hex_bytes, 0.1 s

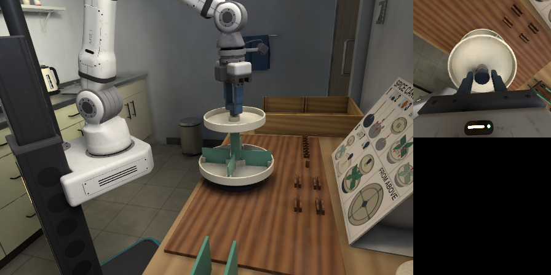R 59 197 691, -1 100 0, 41 1 -91, 42. Base. Camera 428, -3 38 93, 100 8 0

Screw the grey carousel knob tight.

8008008007FF7FF5619E9800800800
